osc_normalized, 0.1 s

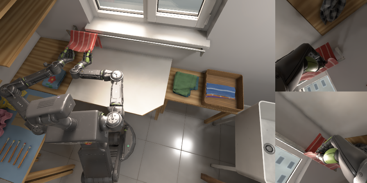R 608 3 1046, 92 -23 33, 32 -8 -94, 0, tips 17 40 125, 25 49 125, 4 46 125, -13 47 122, -28 49 109. L 661 189 1045, 92 -24 32, -31 8 95, 0, tips 12 -39 125, 20 -47 124, 4 -47 125, -13 -47 122, -27 -49 109. Base. Camera -115 -402 1887, 39 5 -92, -5 -100 -7

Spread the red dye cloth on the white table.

[-0.034, -0.005, 0.034, 0.004, 0.015, 0.008, 1.00, 0.000, 0.000, 0.000, 0.000, 0.000, 0.000, 0.000, 0.000, 0.000, 0.000, 0.000, 0.000, 0.000, 0.000, 0.000, -0.047, 0.005, 0.033, 0.005, 0.012, 0.012, 0.99, 0.000, 0.000, 0.000, 0.000, 0.000, 0.000, 0.000, 0.000, 0.000, 0.000, 0.000, 0.000, 0.000, 0.000, 0.000, 0.000, 0.000, 0.000]
